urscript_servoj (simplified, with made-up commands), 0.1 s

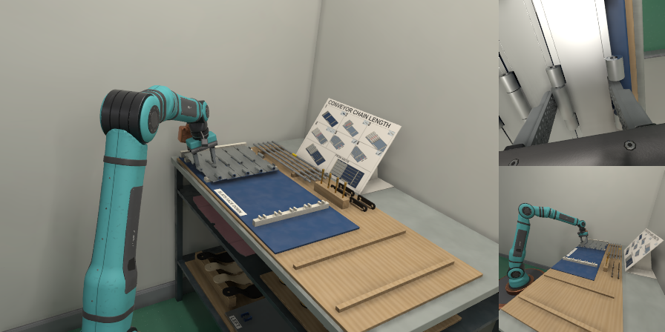R joints -72 15 94 -10 63 -37, 327 720 45, 19 9 -98, -90 -38 -21, 59. Camera 266 -774 705, 14 90 -40, 99 -13 7
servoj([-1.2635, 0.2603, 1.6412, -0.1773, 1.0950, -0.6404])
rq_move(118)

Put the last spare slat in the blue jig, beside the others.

servoj([-1.2480, 0.2757, 1.6181, -0.1159, 1.1432, -0.6831])
rq_move(141)
